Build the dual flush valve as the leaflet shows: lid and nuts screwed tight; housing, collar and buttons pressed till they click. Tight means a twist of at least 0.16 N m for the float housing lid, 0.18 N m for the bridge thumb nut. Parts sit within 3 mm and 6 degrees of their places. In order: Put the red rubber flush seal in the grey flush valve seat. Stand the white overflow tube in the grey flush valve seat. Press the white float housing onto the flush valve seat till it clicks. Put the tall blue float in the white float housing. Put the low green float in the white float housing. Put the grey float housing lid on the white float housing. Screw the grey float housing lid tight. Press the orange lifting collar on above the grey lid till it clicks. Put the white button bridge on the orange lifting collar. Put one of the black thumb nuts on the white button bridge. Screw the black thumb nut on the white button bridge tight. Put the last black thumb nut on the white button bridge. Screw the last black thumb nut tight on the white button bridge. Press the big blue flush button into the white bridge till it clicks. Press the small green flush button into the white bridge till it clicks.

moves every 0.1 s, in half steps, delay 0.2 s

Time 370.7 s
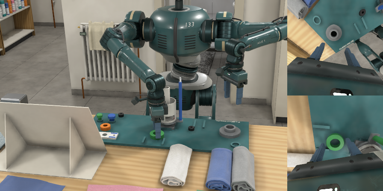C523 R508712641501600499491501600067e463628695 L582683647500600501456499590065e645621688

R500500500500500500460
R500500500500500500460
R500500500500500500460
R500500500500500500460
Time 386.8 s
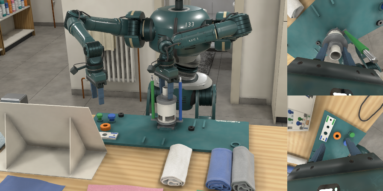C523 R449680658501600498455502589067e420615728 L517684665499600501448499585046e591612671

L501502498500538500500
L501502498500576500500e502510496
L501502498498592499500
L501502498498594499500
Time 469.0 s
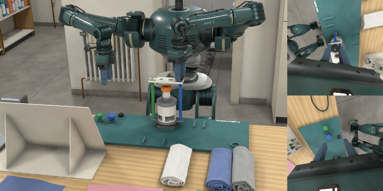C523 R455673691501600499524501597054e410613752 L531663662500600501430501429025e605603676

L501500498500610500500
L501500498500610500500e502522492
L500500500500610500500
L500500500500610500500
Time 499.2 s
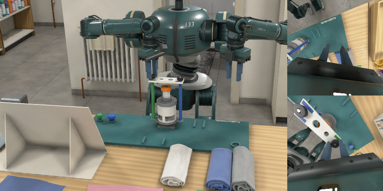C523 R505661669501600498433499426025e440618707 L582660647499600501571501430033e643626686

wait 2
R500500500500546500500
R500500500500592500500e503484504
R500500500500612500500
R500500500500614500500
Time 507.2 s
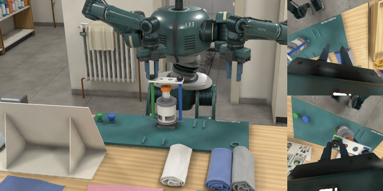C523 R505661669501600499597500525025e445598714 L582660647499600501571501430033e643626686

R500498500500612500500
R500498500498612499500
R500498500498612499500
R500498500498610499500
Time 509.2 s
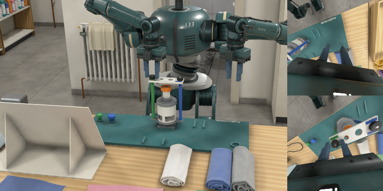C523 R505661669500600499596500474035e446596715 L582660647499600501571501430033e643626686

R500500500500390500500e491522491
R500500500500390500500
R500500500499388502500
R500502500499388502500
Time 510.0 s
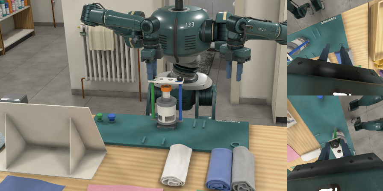C523 R505661669500600499529501596035e442606711 L582660647499600501571501430033e643626686

R500502500500388500500
R500500500500390500500e498516495
R500500500499390502500
R500500500499390502500
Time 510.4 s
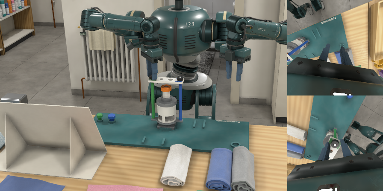C523 R505661669501600499450501587035e441610709 L582660647499600501571501430033e643626686

R500502500502396501466
R500500500502432501500
R500500500500472500500
hold
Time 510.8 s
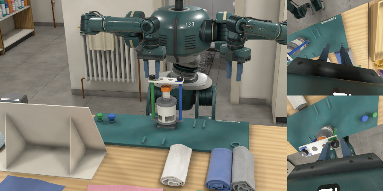C523 R505661669500600499402501518025e441615708 L582660647499600501571501430033e643626686

hold
R500500500500544500500
R500500500500586500500e501480507
R500500500500604500500
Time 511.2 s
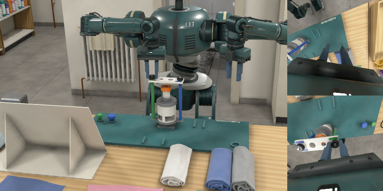C523 R505661669500600499401501512025e440615708 L582660647499600501571501430033e643626686

R500500500500604500500
R500500500498604499500
R500500500498606499500e504476509
R500500500498606499500
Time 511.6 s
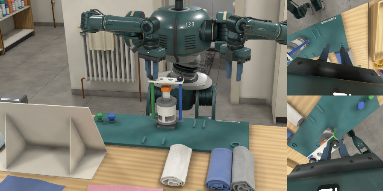C523 R505661669500600499432501573025e441611709 L582660647499600501571501430033e643626686

R500500500500604500500
R500498500498604499500
R500498500498606499500e504476509
R500498500498606499500
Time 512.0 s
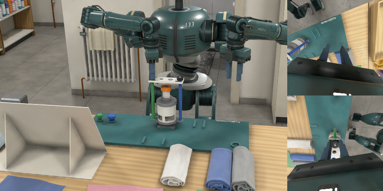C523 R505661669500600499512501599025e442606711 L582660647499600501571501430033e643626686

R500498500500604500500
R500498500500604500500e510474512
R500498500500606500500
R500498500498606499500
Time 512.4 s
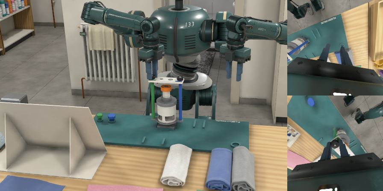C523 R505662669500600499578500563025e444601713 L582660647499600501571501430033e643626686

R500498500498604499500
R500498500500604500500e514470512
R500498500500604500500
R500498500500606500500
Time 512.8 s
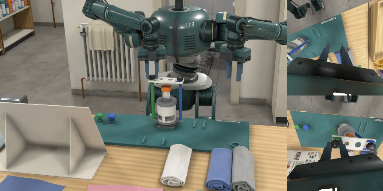C523 R505662669501600499600499499025e445597714 L582660647499600501571501430033e643626686

R500498500500606500500
R500498500500606500500e519468515
R500498500500606500500
R500498500500606500500
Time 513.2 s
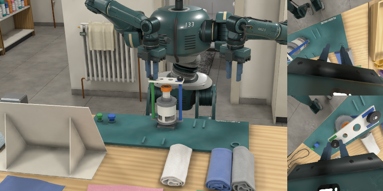C523 R505662669500600499571499430025e449591717 L582660647499600501571501430033e643626686

R500498500498600499500
R498498499498566499500
hold
hold
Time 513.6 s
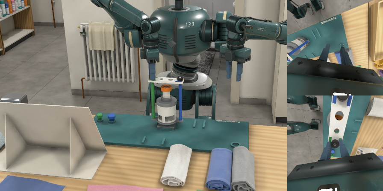C523 R505662669500600499498499400025e454585720 L582660647499600501571501430033e643626686

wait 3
R500496500
hold
hold
R500496500500502500514
R500496500500502500510
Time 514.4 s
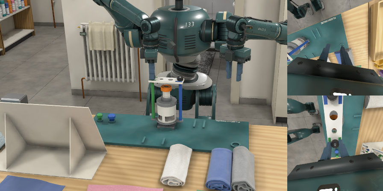C523 R505662669500600499494499400025e454585720 L582660647499600501571501430033e643626686

hold
L500500500
hold
hold
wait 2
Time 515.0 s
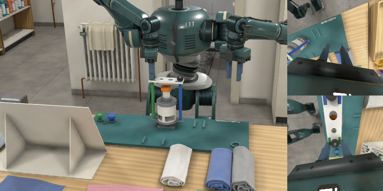C523 R505661669500600499493499400035e454584720 L582660647499600501571501430033e643626686

R500502500
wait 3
R500486500
R499472502
R492468503
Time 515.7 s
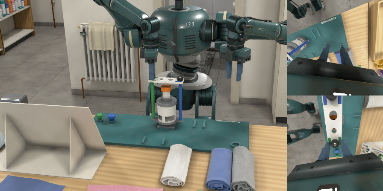C523 R505662669500600499493499400035e454584720 L582660647499600501571501430033e643626686

R483478502
R463494505
R441512509502500501514
R423530513
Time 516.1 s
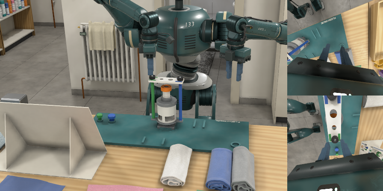C523 R503656669500600499493499400035e453583722 L582660647499600501571501430033e643626686

R412546517e426536524
R413556520e412560521
R415564519e413570520
R421570517500500500500e423570521
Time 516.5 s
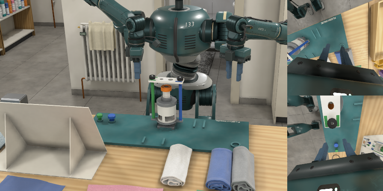C523 R488662672500600499493499400049e441587727 L582660647499600501571501430033e643626686

R427574518e432572521
R434582517e441576521
R442586515e455570517
R453588511e465570511
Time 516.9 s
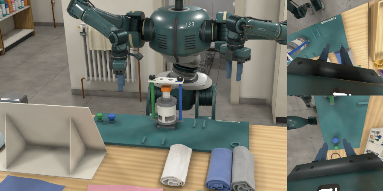C523 R471676675500600499493499400049e424603732 L582660647499600501571501430033e643626686

R467584507e475562505
R479574505
R490556502
R497530501
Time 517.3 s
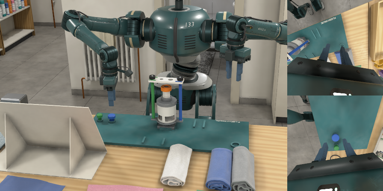C523 R460697678500600499493499400049e415619734 L582660647499600501571501430033e643626686

hold
R500500500
hold
hold
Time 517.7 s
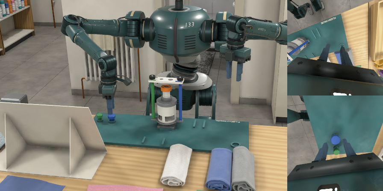C523 R459702678500600499493499400049e415621734 L582660647499600501571501430033e643626686

hold
hold
R501498498
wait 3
R498512499
R498524499
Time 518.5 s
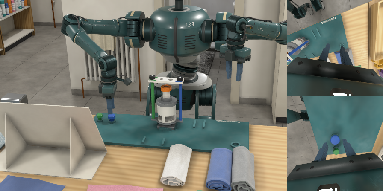C523 R459702678500600499493499400049e415621733 L582660647499600501571501430033e643626686

R500528500
R500526500e497520496
R499518502e496522500
R500510500e494520503
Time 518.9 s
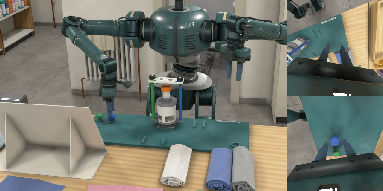C523 R459706677500600499493499400049e415624732 L582660647499600501571501430033e643626686

Re496508503
hold
R500500500
R500500500501500498460
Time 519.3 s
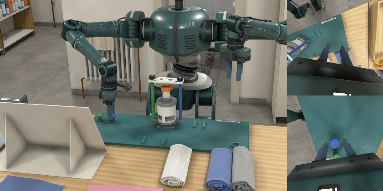C523 R459709678500600499493499400049e415626732 L582660647499600501571501430033e643626686

R500500500501500498460
R500500500500500500460
R500500500500500500463
hold
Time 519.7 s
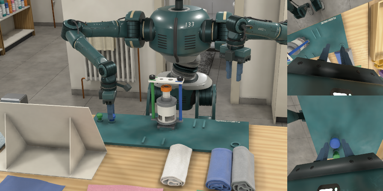C523 R459708677501600499493499400037e415626732 L582660647499600501571501430033e643626686

hold
R500498500
R500488500
R500476500
R500460500
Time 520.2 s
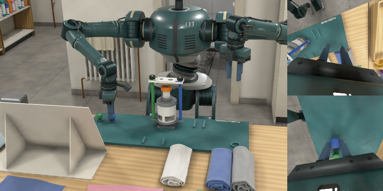C523 R459708678501600499493499400032e415626732 L582660647499600501571501430033e643626686

R500452500
R500454500
R499466502
R500480500
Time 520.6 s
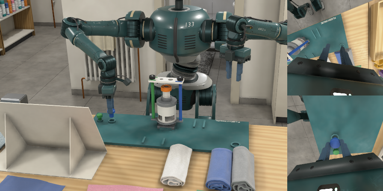C523 R459700678501600499493499400032e414623735 L582660647499600501571501430033e643626686

hold
hold
hold
R502482501
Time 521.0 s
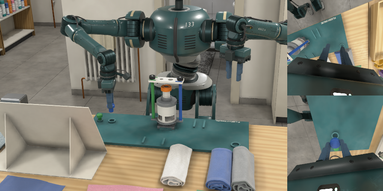C523 R459696678501600499493499400032e414622736 L582660647499600501571501430033e643626686

R504460500499500502500
R516438499e508468502
R529424502
R545418505
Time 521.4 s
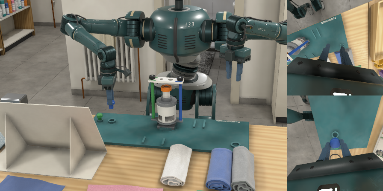C523 R460690678500600499493499400032e414621736 L582660647499600501571501430033e643626686

R556420509
R566424512500502500500
R572430513
R578438514501502498500
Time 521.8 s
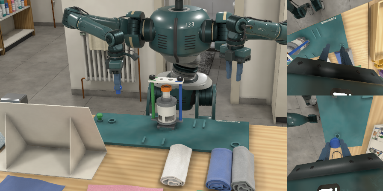C523 R472671680500600498493498400032e419610734 L582660647499600501571501430033e643626686

R583442514501502498500e544454471
R587448510e554452467
R590454505500502500500
R593460495
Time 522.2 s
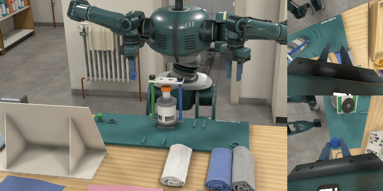C523 R489659683500600499491499400032e428601727 L582660647499600501571501430033e643626686

R593466483
R589476468
R583486454
R570496440
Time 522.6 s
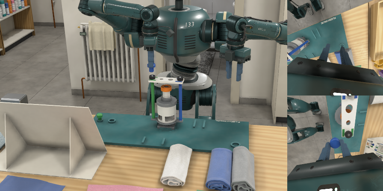C523 R506652681499600499491499400032e440595720 L582660647499600501571501430033e643626686

R556502437
R539506444
R525506457
R510504476
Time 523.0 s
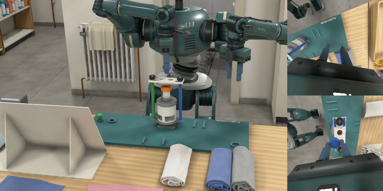C523 R522651667500600500491500400032e459596708 L582660647499600501571501430033e643626686

R502502492
hold
hold
R498508499
R498514499
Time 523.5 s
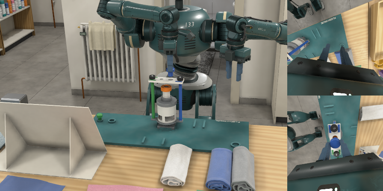C523 R523652664500600499491499400032e461597707 L582660647499600501571501430033e643626686

R500516500
R500514500
R500512500
R500510500
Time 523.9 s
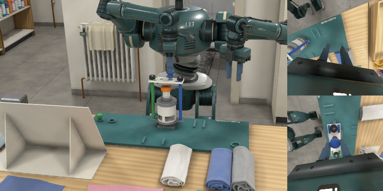C523 R523654664500600499491499400032e461598706 L582660647499600501571501430033e643626686

R500510500
R500508500
hold
R500502500
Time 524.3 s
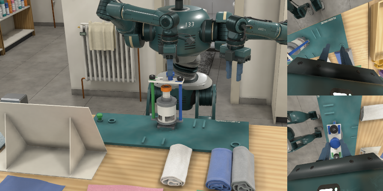C523 R523657664500600499491499400032e460598706 L582660647499600501571501430033e643626686

hold
hold
R500504500
R500510500
R500516500
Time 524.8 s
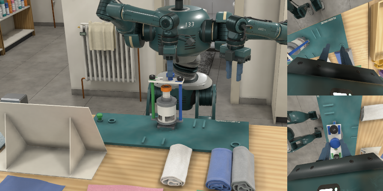C523 R523657664500600499491499400032e460599706 L582660647499600501571501430033e643626686

R500516500
R500514500
R500510500
R500508500
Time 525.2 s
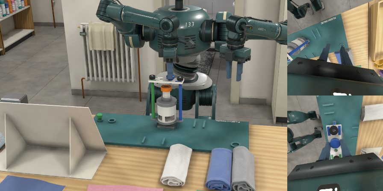C523 R523660664500600499491499400032e460600705 L582660647499600501571501430033e643626686

R498510499
R498510499500500500500
R498512499
hold
hold
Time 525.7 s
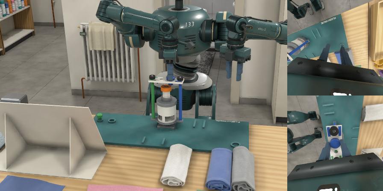C523 R523661664501600499491499400032e460600705 L582660647499600501571501430033e643626686

R498508499
R498504499
R498500499
hold
R498498499
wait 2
R501502498
R501506498
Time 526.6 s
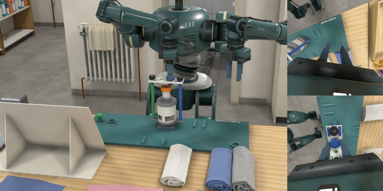C523 R523661664501600500491500400032e460600705 L582660647499600501571501430033e643626686

R498504499
R498502499500500500515
R498502499500500500512
R500500500
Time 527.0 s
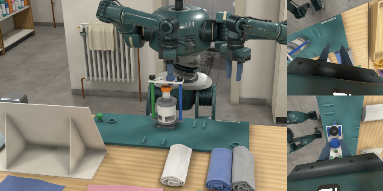C523 R523661664501600500491500400036e460600705 L582660647499600501571501430033e643626686

hold
hold
hold
R500486500
R497472501
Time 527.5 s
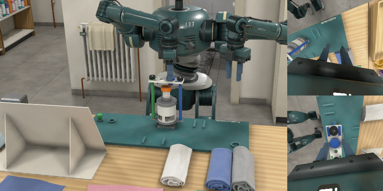C523 R523661664501600500491500400044e460600705 L582660647499600501571501430033e643626686

R483468502
R464472508500500500496
R437478512
R416486514
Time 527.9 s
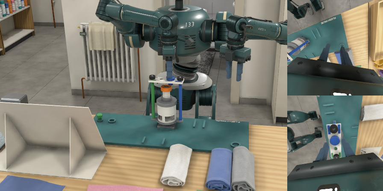C523 R522657664501600499491499400044e459599706 L582660647499600501571501430033e643626686

R399498515
R393510514
R391522513
R394532512e429522549
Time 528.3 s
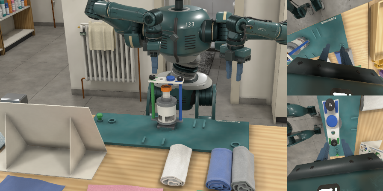C523 R505654667501600499491499400040e445598714 L582660647499600501571501430033e643626686

R398540514
R402544514
R405552518
R408558519
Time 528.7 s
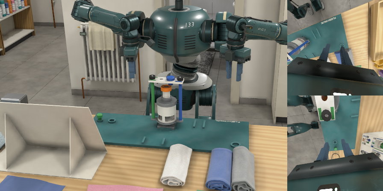C523 R482660670501600499491499400040e429603724 L582660647499600501571501430033e643626686

R412562521
R417568524
R425576526
R434582526e470534543
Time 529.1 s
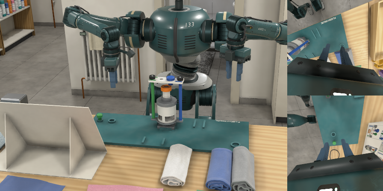C523 R463672674501600499491499400040e417612735 L582660647499600501571501430033e643626686

R447586524
R463586519
R480576512
R491558504
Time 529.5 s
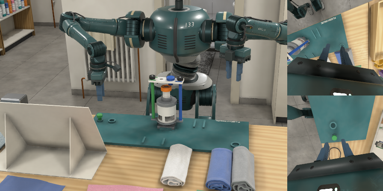C523 R448689679501600499491499400040e411621744 L582660647499600501571501430033e643626686

R498532499
hold
hold
hold
